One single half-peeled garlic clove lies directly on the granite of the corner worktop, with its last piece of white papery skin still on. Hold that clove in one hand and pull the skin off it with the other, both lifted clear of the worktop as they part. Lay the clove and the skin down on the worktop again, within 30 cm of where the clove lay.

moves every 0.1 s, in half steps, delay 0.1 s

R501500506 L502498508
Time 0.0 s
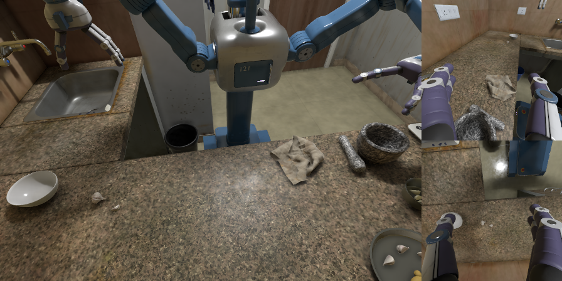C547 R417565387499600505600500510126t500425646i512574647m488574647e439541459 L608591373413530461459502591126t500575645i512426647m488426647e654559480

R499496507
hold
hold
hold
hold
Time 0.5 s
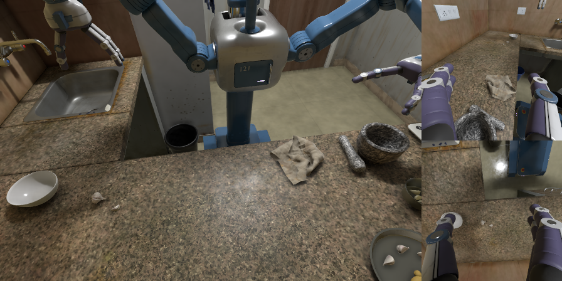C547 R417564387499600505600500509126t500425646i512574647m488574647e439541458 L609591373413530461459502591126t500575645i512426647m488426647e653558480

hold
hold
hold
R499502503500498500500t500501500i500499500m500499500 L502498508t500499500i500501500m500501500
R489512487495486503500t500512500i500488500m500488500 L494498505503498501500t500488500i500512500m500512500
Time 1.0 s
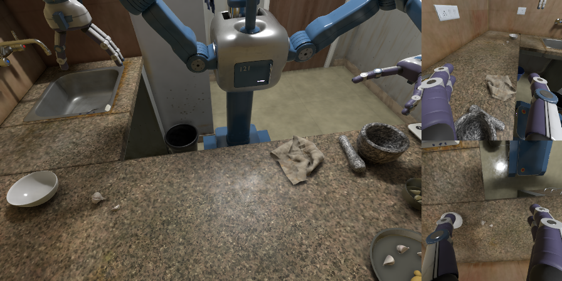C547 R417564387499600505600500510126t500425646i512574647m488574647e439541458 L609591373413530461459502591126t500575645i512426647m488426647e653558480

R480522467488472508500 L483496502504498500500i500512500m500512500
R472530451486458511500t500510499i500489499m500489499 L473494500506498499500t500489500i500511500m500511500
R467534440483448515500t500507499i500490499m500490499 L468494498508498498500t500493499i500511499m500511499
R465538432480442518500t500506500i500489500m500489500 L462494496509498500500t500494500i500511500m500511500
R468542429480436523500t500506500i500488500m500488500 L460496495509498500500t500494500i500511500m500511500
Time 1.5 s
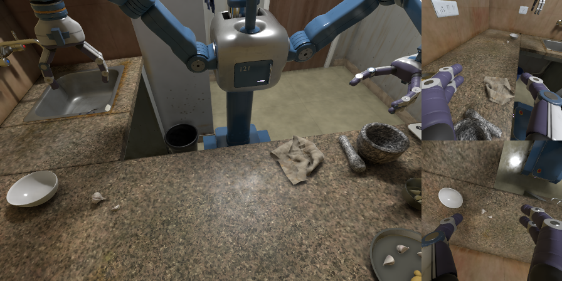C547 R410571374490599491589512543100t500440645i512557646m488557646e438543455 L602590371414532461458497591100t500560646i512443647m488443647e649554477

R471544425480430527500t500506500i500488500m500488500 L457500494508498498500t500494500i500512498m500512498
R473548420479424530500t500507500i500488500m500488500 L454502491511496499500t500493500i500512495m500512495
R481550418479420535500t500508500i500488500m500488500 L451504490511496499500t500492500i500512490m500512490
R490552418479416539500t500509500i500488500m500488500 L449508491511496499500t500491500i500513486m500513486
R499550425478418542500t500509500i500488500m500488500 L452510492511496499500t500491496i500511489m500511489
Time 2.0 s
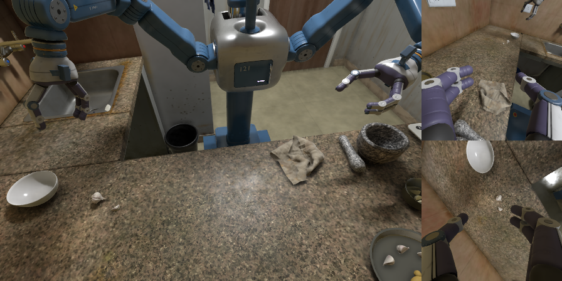C547 R404583352481592467543539581075t500449646i512541647m488541647e434546453 L591591367415536462456490589074t500551646i512461642m488461642e637545471

R508550429479420543500t500509500i500488500m500488500 L454512491510494497500t500491493i500510494m500510494
R520550435477422544500t500509500i500494500m500494500 L454516491510494497500t500491489i500508498m500508498
R529548444477426544500t500511500i500495500m500495500 L456518492511496499500t500488487
R536544454477430544500t500512500i500496500m500496500 L459518493510496497500t500489490
R540542463477438540500t500512500 L462518496508494498500t500492495
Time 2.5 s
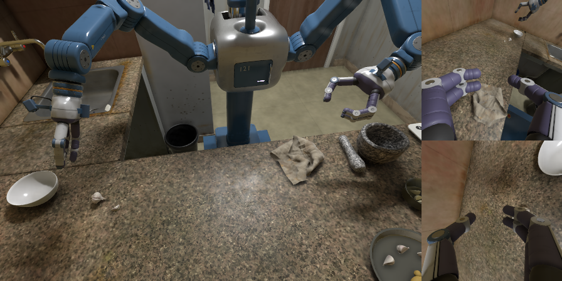C547 R409597329484573433454554570045t500465646i512527647m488527647e427552454 L576596363417543463452481586040t500533633i512476631m488476631e623538465

R542538473478444537500t500503499i500496499m500496499 L467518496506494499500t500494499
R544536481477450535500t500509497i500491498m500491498 L470518497506496499500t500498501
R542532491480460527500t500504499i500498499m500498499 L475516499505496497500t500496500
R535526499484470521500t500510498i500495499m500495499 L482512500505496497500
R522514509490482511500t500499501i500504501m500504501 L492506502
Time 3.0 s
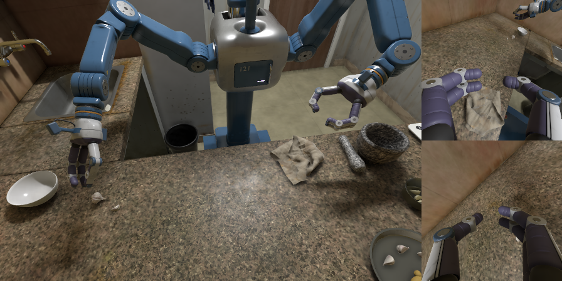C547 R419605321497556417416544532026t500476644i512519645m488519645e421558453 L568601361420546463448477582032t500526630i512477631m488477631e612536460

Ri500504501m500504501
Rt500496502
R505500515500500500500
R503502516
hold
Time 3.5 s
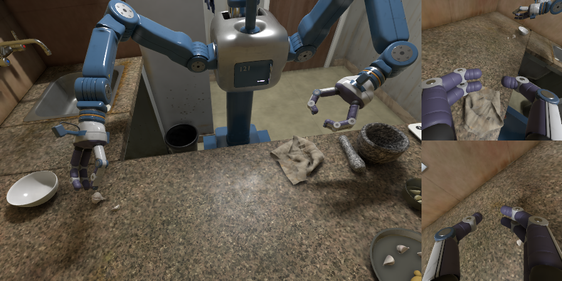C547 R421607320501553415412540524031t500475645i512523646m488523646e420559453 L567602361420547463448476582030t500524630i512477631m488477631e610536460

hold
L501496506
L499494507
hold
L500496504
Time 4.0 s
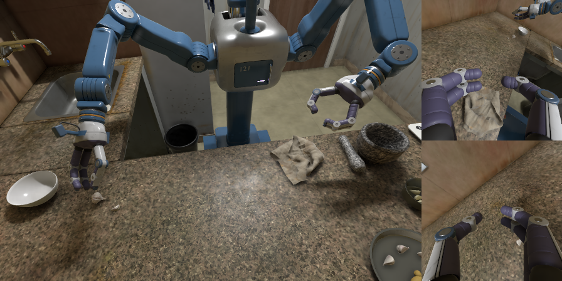C547 R421607320501553415412540524031t500475646i512523646m488523646e420559453 L567602362420547463448476582030t500524630i512477631m488477631e610536460

hold
hold
hold
R502500514499500503500
R502496513497498508500
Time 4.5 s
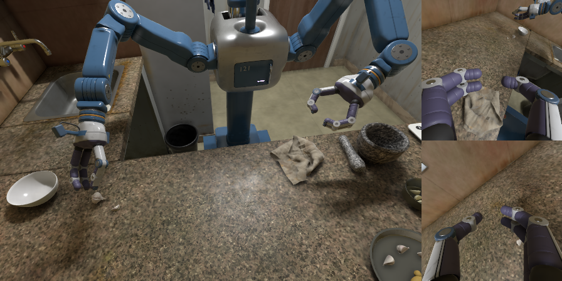C547 R421607320501553415411540524031t500475646i512523646m488523646e420559453 L567601362420547463448476582030t500524630i512477631m488477631e610536460

R498490510495496513500
R496484506493494517500
R497480504489492523500
R498476501488490530500
R499470498485488534500
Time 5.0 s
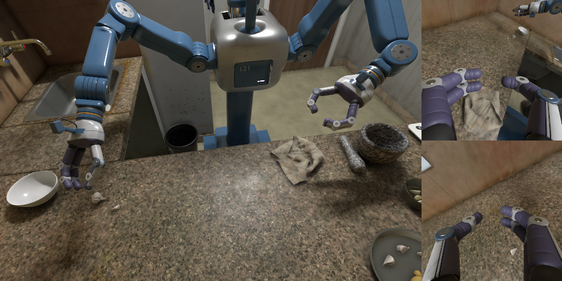C547 R419602317498546411405526516031t500475646i512523646m488523646e421559453 L567601362420547463448476582030t500524630i512477631m488477631e610536460

R504466498484486536500
R509464496482482542500
R515460495482478546500
R522460494481476549500
R529462495483472553500
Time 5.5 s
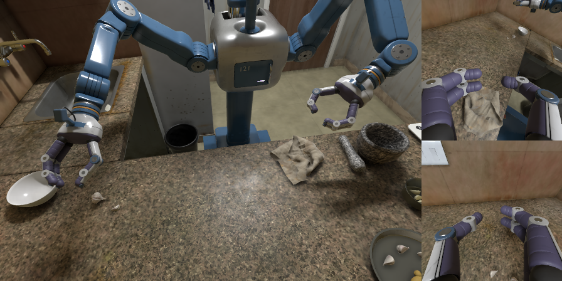C547 R421591312499531405401489497031t500475646i512523646m488523646e422557452 L567601362420547463448476582030t500524630i512477631m488477631e610536460

R536468496483470553500
R542476500487466555500
R546486507492462557500
R547496515496460557500
R541508520501460557500
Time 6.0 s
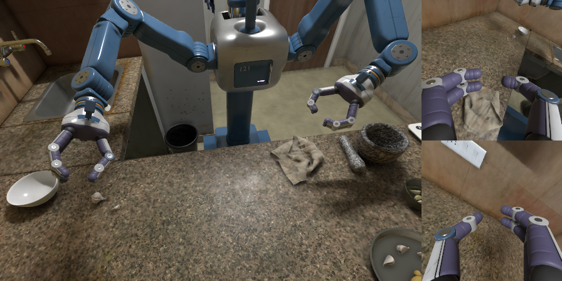C547 R433584311516523404425440473031t500475646i512523646m488523646e424555451 L567601362420547463448476582030t500524630i512477631m488477631e610536460

R534518524504462560500
R529530528510462562500
R520538533512464561500
R508544536516466561500
R496548538520470559500
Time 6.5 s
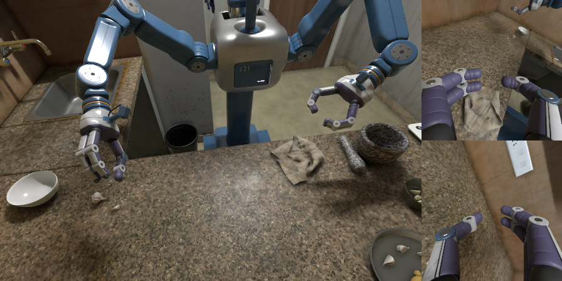C547 R442593316531543415481415450031t500475646i512523646m488523646e426554450 L567601362420547463448476582030t500524630i512477631m488477631e610536460

R483548539519474558500
R473544537520478555500
R465540537521482552500
R457534536520486550500
R454526533519490544500
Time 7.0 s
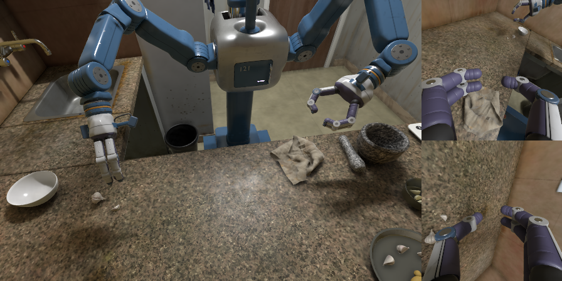C547 R436606324519570431536430438031t500475646i512523646m488523646e429552449 L567601362420547463448476582030t500524630i512477631m488477631e610536460

R453520531517492541500
R456514528516494537500
R458508524514496533500
R464504522511498528500
R471502518508498521500
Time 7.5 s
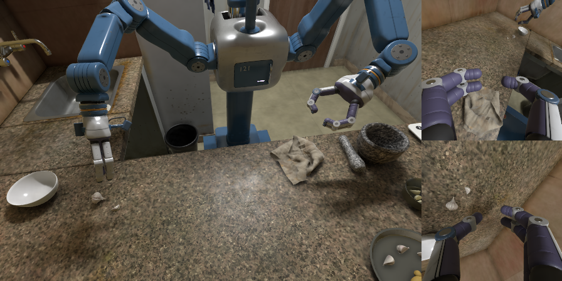C547 R424611330496582443561456434031t500475646i512523646m488523646e431551449 L567601362420547463448476582030t500524630i512477631m488477631e610536460

R476502516505500515500
R484500512503500510500
hold
hold
hold
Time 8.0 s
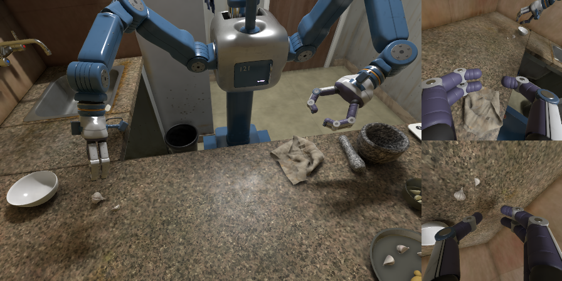C547 R420611331489583445565464433031t500475646i512523646m488523646e431551448 L567601362420547463448476582030t500524630i512477631m488477631e610536460

hold
R498500510
R499498512
R499498512
hold
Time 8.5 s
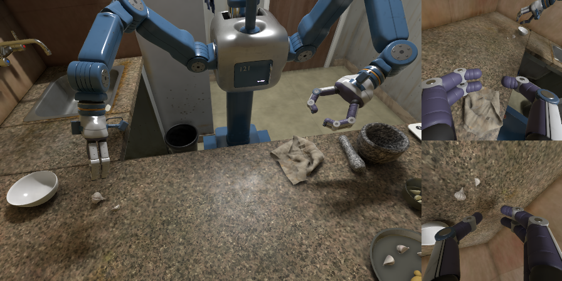C547 R420611332489583445565465433031t500475646i512523646m488523646e431551449 L567601362420547463448476582030t500524630i512477631m488477631e610536460

hold
hold
hold
hold
hold
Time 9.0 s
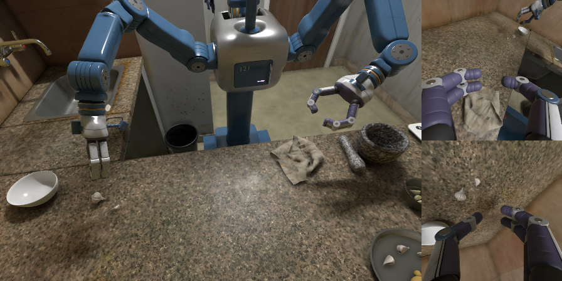C547 R420611332489583445565464433031t500475646i512523646m488523646e431551449 L567601362420547463448476582030t500524630i512477631m488477631e610536460

hold
R497532508503502501500
R495566507
R495586509
R499588512
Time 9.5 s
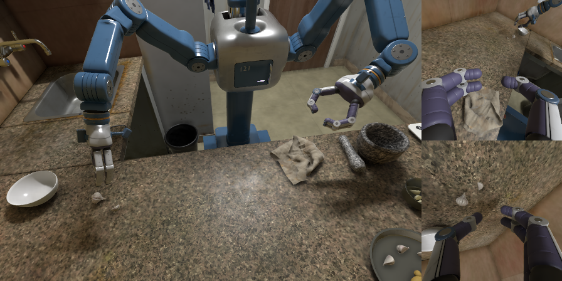C547 R419620332488583446565466432031t500475646i512523646m488523646e429553447 L567601362420547463448476582030t500524630i512477631m488477631e610536460

R502572513
R502548513
R501530511
R499518512500500500500
R499508512
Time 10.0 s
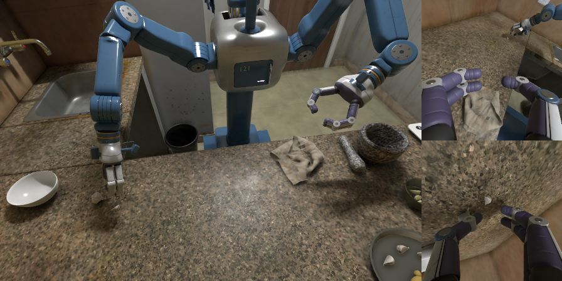C547 R420636332488583446565465432031t500475646i512523646m488523646e426558444 L567601362420547463448476582030t500524630i512477631m488477631e610536460

hold
hold
hold
hold
R496510500502502499500t500505500i500496500m500496500
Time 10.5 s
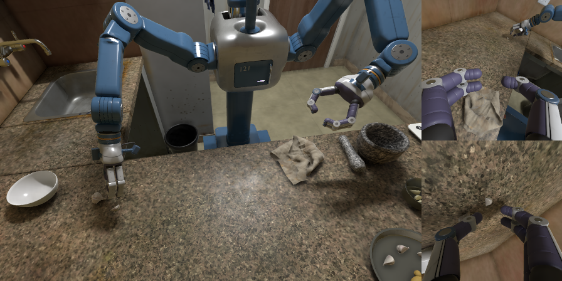C547 R420636332488583446565465433031t500475646i512523646m488523646e425559444 L567601362420547463448476582030t500524630i512477631m488477631e610536460

R493520490504502498500
R495524485504504498500t500505500i500496500m500496500
R495524480504504498500t500505500i500496500m500496500
R494520483t500505500i500496500m500496500
R494516487t500505500i500496500m500496500
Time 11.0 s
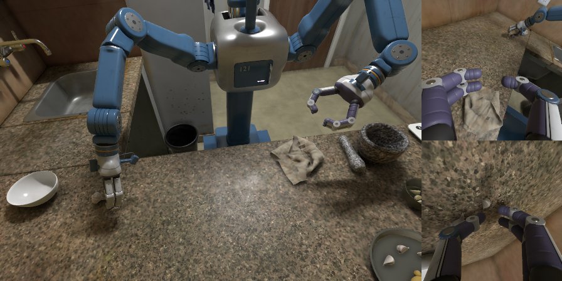C547 R418642326488585449563466430020t500482646i512519646m488519646e430560436 L567602362420547463448476582030t500524630i512477631m488477631e610536460

R493510490t500505500i500496500m500496500
R493508495t500505500i500496500m500496500
R495510498t500505500i500496500m500496500
R497512504t500505500i500496500m500496500
R496512506t500505500i500496500m500496500
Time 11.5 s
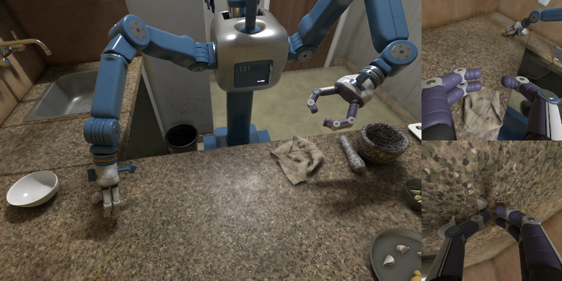C547 R417646321488585449563466430006t500489646i512513646m488513646e433563430 L567601362420547463448476582030t500524630i512477631m488477631e610536460

R497508508t500505500i500496500m500496500
R498504510i500496500m500496500
Ri500496500m500496500
Ri500495500m500495500
Rt500503499i500499500m500499500
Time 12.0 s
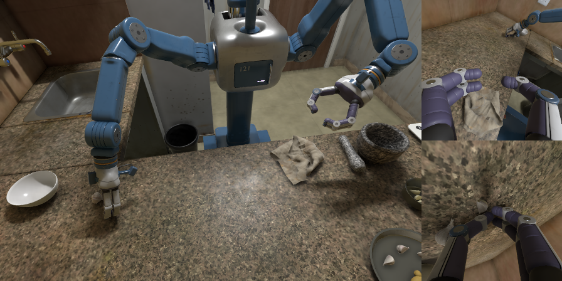C547 R417648321488585448563466430000t500495646i512507646m488507646e433564429 L567601362420547463448476582030t500524630i512477631m488477631e610536460

Rt500510495i500493497m500493497
R502498517503502501500t500517491i500488494m500488494
R502498523504502500500t500518489i500486493m500486493
R505496529506500499500t500510494i500492496m500492496
R505496533507500497500t500503498i500497499m500497499
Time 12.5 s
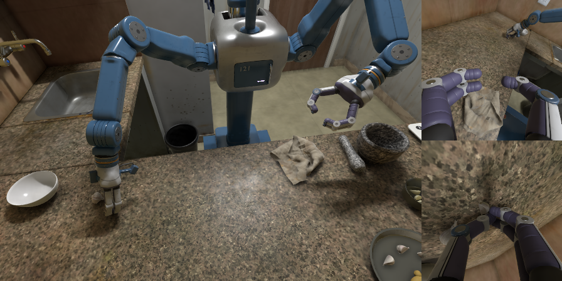C547 R417648323488586450563468429000t500499643i512504645m488504645e433564430 L567601362420547463448476582030t500524630i512477631m488477631e610536460

R507498537510502497500t500498500i500501500m500501500
R507498541510502497500t500499500
R507498543512500497500i500501500m500501500
R507498543512500497500
R509498542512502497500
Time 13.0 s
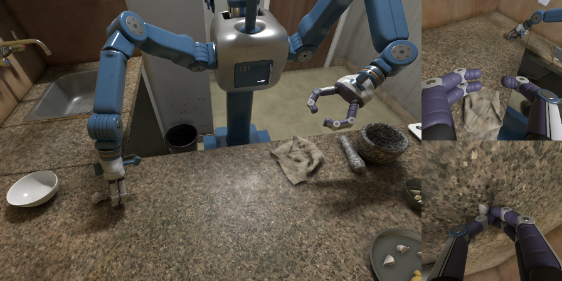C547 R420647331491590458562472427000t500497644i512506646m488506646e431562434 L567601362420547463448476582030t500524630i512477631m488477631e610536460

R509498542512502497500
R507498543510500497500i500499500m500499500
R506498539510500497500t500501500
R502498528
hold
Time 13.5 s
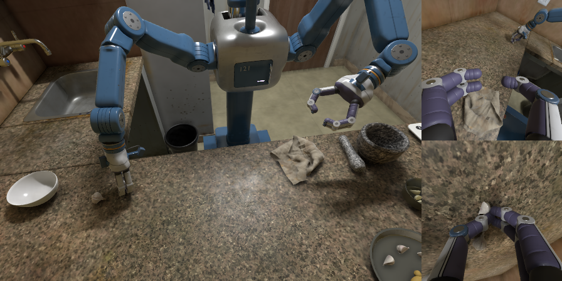C547 R422648340493594466561477425000t500497644i512506646m488506646e428560438 L567601362420547463448476582030t500524630i512477631m488477631e610536460

Rt500505498i500496498m500496498
Rt500513493i500490495m500490495
R498496510t500516491i500488494m500488494
R497490508t500506495i500495497m500495497
R498484505t500488500i500509500m500509500
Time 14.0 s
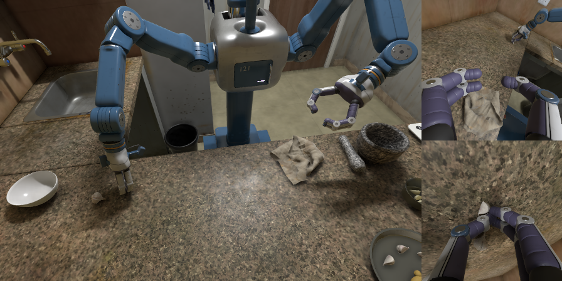C547 R423647340493594466561477424000t500500643i512504645m488504645e428560439 L567601362420547463448476582030t500524630i512477631m488477631e610536460

R497482504t500482502i500518502m500518502
R495482504502502499500t500478503i500519502m500519502
R492486511511502499500t500484502
R492488515520502499500
R498490519527502496500
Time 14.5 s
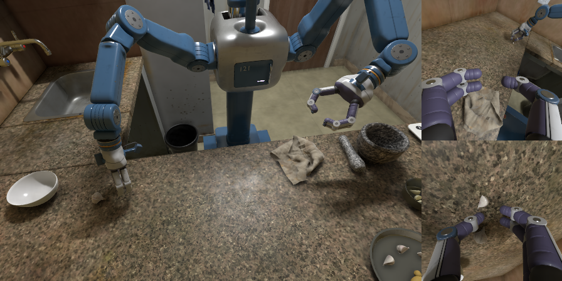C547 R422644339494595469561479423026t500478645i512522647m488522647e430559438 L567601362420547463448476582030t500524630i512477631m488477631e610536460

R506492522531502494500
R514494520528500493500
R517496516522498494500
R508496512512500497500
hold
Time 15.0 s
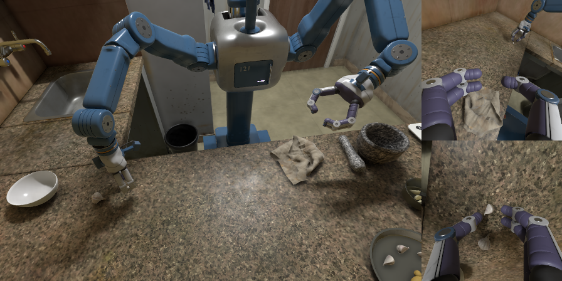C547 R425642343499600494561496420032t500475645i512524647m488524647e438560428 L567602362420547463448476582030t500524630i512477631m488477631e610535460

hold
R497498508
hold
R499498507500500500500
hold
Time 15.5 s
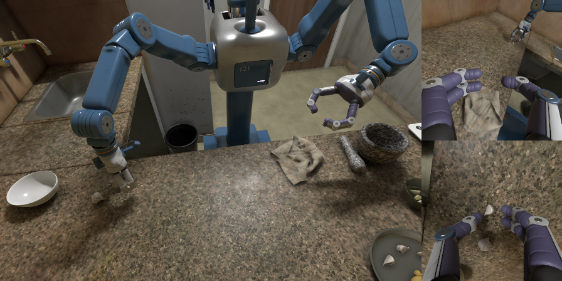C547 R425642343499600495560496420032t500475645i512524647m488524647e439561428 L567601362420547463448476582030t500524630i512477631m488477631e610536460

hold
R494506512497538495500t500505500i500495500m500495500
R493514512493572490500
R494516510493562490500i500495500m500495500
R495516509495538494500t500504500i500495500m500495500
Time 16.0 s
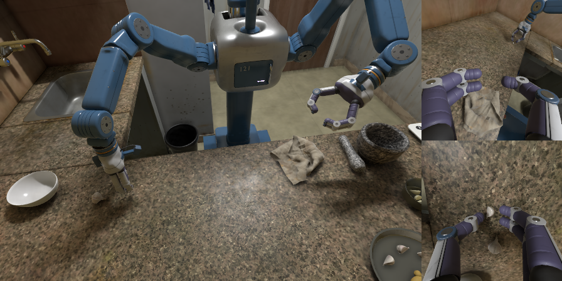C547 R424644343501600492538493408026t500478645i512521647m488521647e437561429 L567602362420547463448476582030t500524630i512477631m488477631e610536460

R497516508499516498500t500502500i500498500m500498500
R499514507t500506498i500495498m500495498
R499508507t500503500i500497500m500497500
Rt500506498i500494498m500494498
Rt500512496i500490497m500490497
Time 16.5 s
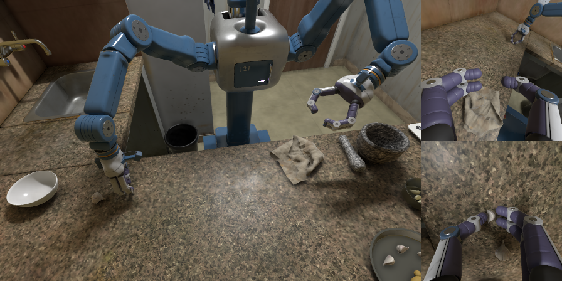C547 R424648343502600490522490403013t500484645i512515646m488515646e435562429 L567602362420547463448476582030t500524630i512477631m488477631e610536460

Rt500502500i500498500m500498500
Rt500500502i500499502m500499502
Rt500498503i500500502m500500502
R497496508500502500500t500501502i500497501m500497501
Rt500503501i500496500m500496500
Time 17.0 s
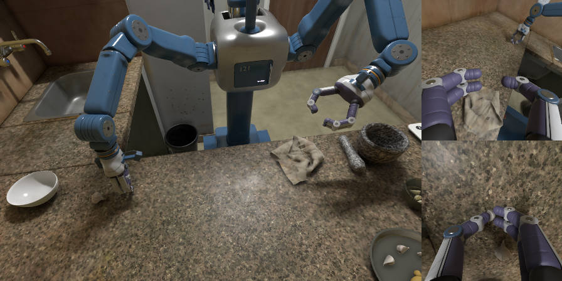C547 R424648343502600490522490403004t500489645i512510646m488510646e435562429 L567601362420547463448476582030t500524630i512477631m488477631e610536460

Rt500504500i500495500m500495500
Rt500501500i500499500m500499500
Rt500504498i500497499m500497499
R499496507i500498499m500498499
R499494507
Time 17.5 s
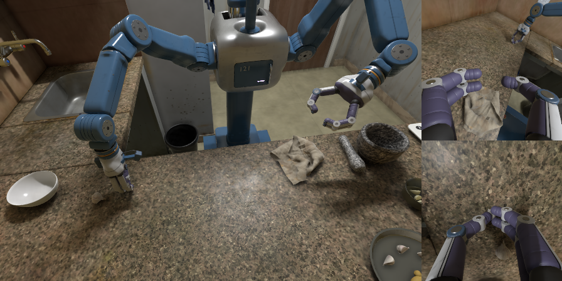C547 R424648343502599490522490403000t500492645i512506646m488507646e435562429 L567601362420547463448476582030t500524630i512477631m488477631e610536460

R497488508m500498499
R497480508
R500476509t500502500
R500472509
R499470507
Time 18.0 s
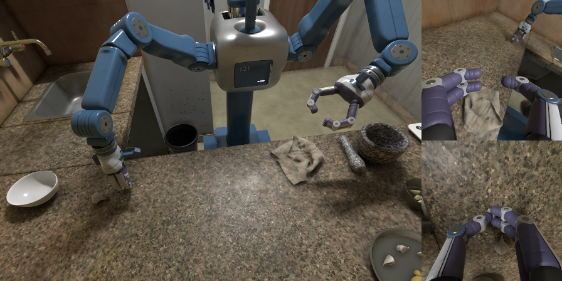C547 R424644343502599490522490403000t500493645i512506646m488506646e435561430 L567601362420547463448476582030t500524630i512477631m488477631e610536460

R499478507i500498499
Rm500498499
R497498508
hold
R502498508500500500500 L499498503t500497500i500503500m500503500
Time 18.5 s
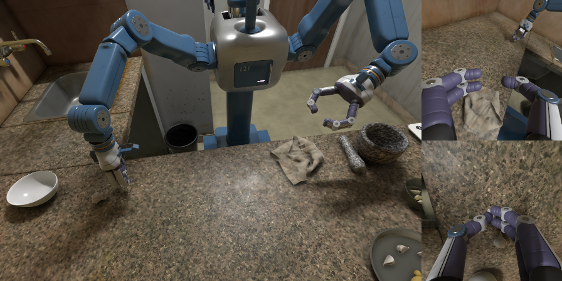C547 R424640343502599490522490403000t500493645i512506646m488506646e436560431 L567601362420547463448476582030t500524630i512477631m488477631e610536460

R519494511502492495500 L496500500504498505500t500498499i500503499m500503499
R537488513503484488500t500503499i500497499 L492500497510498506500t500498500i500503500m500503500
R553484514505478482500 L488502494515496508500t500497498i500504498m500504498
R563484516506476480500 L486504494516494510500t500499500i500501500m500501500
R572482516505472478500m500497499 L485504492519494511500t500498499i500503499m500503499
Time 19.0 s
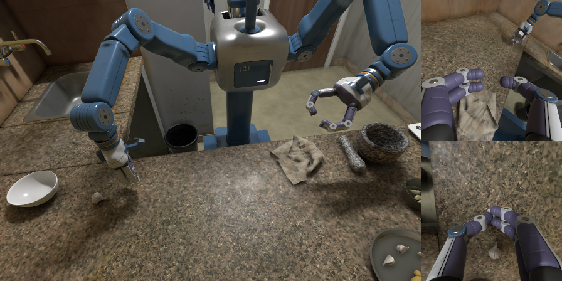C547 R434638345513599494534490406000t500493645i512506646m488506646e437559431 L565602360419546465447467578023t500521629i512481630m488481630e608536458

R578480518503470474500t500503498m500496499 L482504491519494513500t500501501i500499501m500499501
R585480519501468471500t500504498i500496498 L480504490522494514500
R586480518500466467500 L478504491523494516500
R594476519496464464500 L473506491525494515500
R595476519495464462500 L472506489525494515500
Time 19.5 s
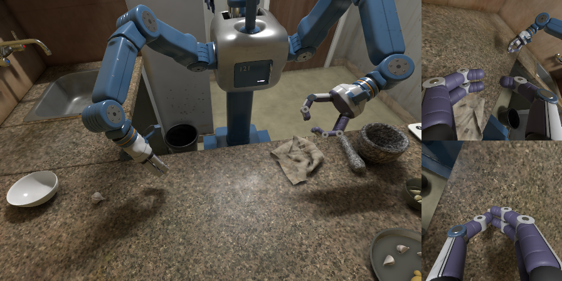C547 R457633348539592503557479420000t500494645i512506646m488506646e443556429 L559604357415542469449445566023t500521629i512480630m488480630e604538451

R593476518493466461500 L472506491527494516500
R595478517489466459500 L470508492527496516500
R595476517485468456500 L467510491527496516500
R589476515484472457500 L468508493527496516500
R583476511479474457500 L468508493527496516500
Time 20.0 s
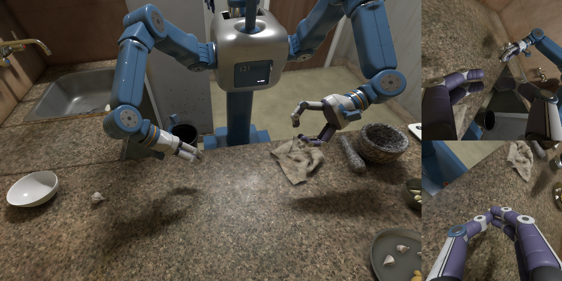C547 R484626352567573512566449444000t500494645i512506646m488506646e449555426 L551606353410537476456423546024t500521629i512480631m488480631e597543443

R580476510477476456500 L467508496527498516500
R574478507477480458500 L465508497527498514500
R568478503476484458500 L466508499527498514500
R562480504475488461500 L469510500524500513500
R556480502473492462500 L469508500524500513500
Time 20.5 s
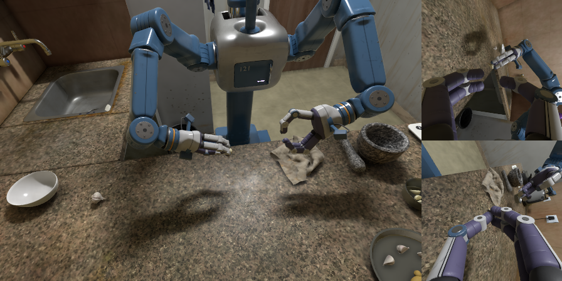C547 R503620353586549515551420468000t500494645i512505646m488506646e455556422 L543609352407531482465410526024t500521629i512480631m488480631e591548436

R548482499475494466500 L470506501523500511500
R541484498476496469500 L472506502520502510500
R535484499478498473500 L475506503518502509500
R528486498480500476500 L478506504517500507500
R523488498483502479500 L480504505514500506500
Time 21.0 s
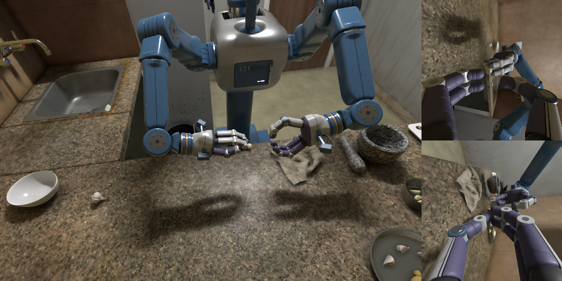C547 R518615352597522511523403493000t500494645i512505646m488506646e460558419 L534611351404524489475403505024t500521629i512480631m488480631e586553431

R517490498486502485500 L485502505512502506500
R509494500491502491500 L491500504506502504500
R502496504
hold
hold
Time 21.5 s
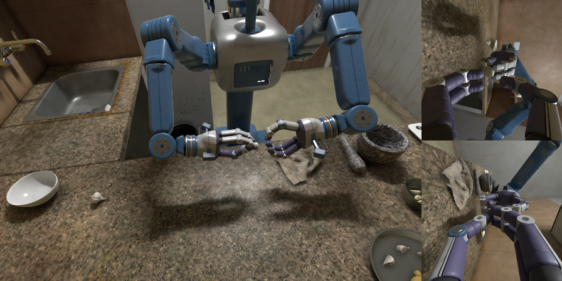C547 R521613351599513509513401501000t500494645i512505646m488506646e462559417 L532612351403522492478402498024t500521629i512480631m488480631e584555429

hold
hold
L489502505512498501500t500498500i500501500m500501500
L481504507521496503500t500496499i500503499m500503499
L477504507521496503500t500498500i500501500m500501500
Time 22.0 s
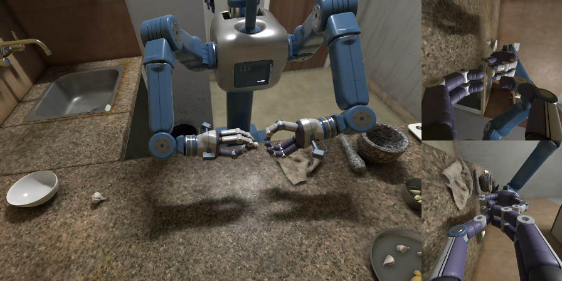C547 R521613351599514509514401501000t500494645i512505646m488506646e462559417 L530613351403521492479402492022t500520629i512481630m488481630e584555429

L478504506514498502500t500496499i500503499m500503499
L480504505507500501500t500501501i500500501m500500501
L484502503
L487500504
L491498504500500500500t500501500
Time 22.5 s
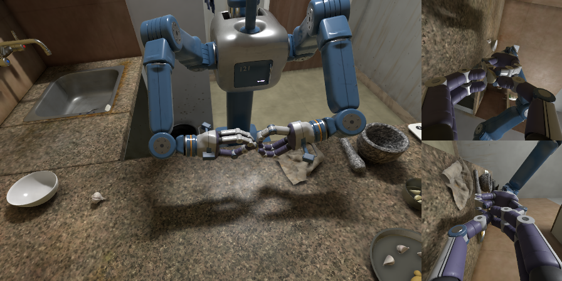C547 R521613351599514509514401501000t500494645i512505646m488506646e462559417 L525614351402521493480403483019t500519630i512482631m488482631e580557428

L495498504
hold
L498498505
hold
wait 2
L498498505
